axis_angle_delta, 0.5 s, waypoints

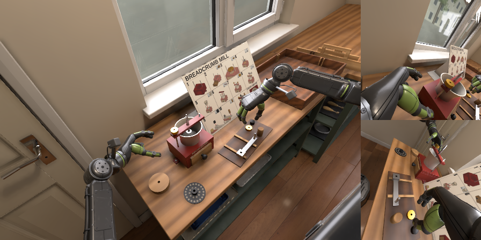R 492 -274 77, 0 0 -100, 40 91 0, 39, tips 15 20 124, 24 74 125, 6 74 125, -10 40 66, -21 39 60. L 581 139 142, -16 -83 -53, -98 20 -1, 87, tips 15 4 124, 24 -98 125, 6 -97 125, -10 -40 66, -21 -39 59. Base. Camera 109 237 682, 66 -31 -69, -54 -83 -13

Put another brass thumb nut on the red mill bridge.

right position: 0.1 0.0 -5.5; rotation: 0.04 1.00 0.02 0.1; gripper: 3.8; thumb: 0.0 0.0 0.0; index: 0.0 0.0 0.0; middle: 0.0 0.0 0.0; ring: 0.0 0.0 0.0; little: 0.0 0.0 0.0
left position: 0.0 0.0 0.0; gripper: 8.7; thumb: 0.0 0.1 0.0; index: 0.0 0.0 0.0; middle: 0.0 0.0 0.0; ring: 0.0 0.0 0.0; little: 0.0 0.0 0.0
